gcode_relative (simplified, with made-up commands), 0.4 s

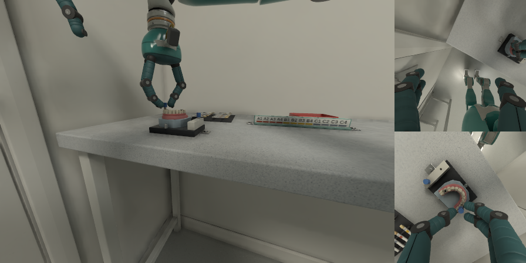R 529 35 73, 0 1 -100, -45 89 1, 13, tips 0 -15 145, 12 15 147, -12 14 146. L 452 231 192, 0 0 -100, 0 -100 0, 126, tips 0 75 145, 12 -74 147, -12 -74 147. Base. Camera 186 -10 79, 96 -10 -24, -11 -99 0

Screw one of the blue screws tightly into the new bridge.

T1 G91 G1 X-3.1 Y2.7 Z0.0 A-0.4 B-0.8 C50.5 S12.5
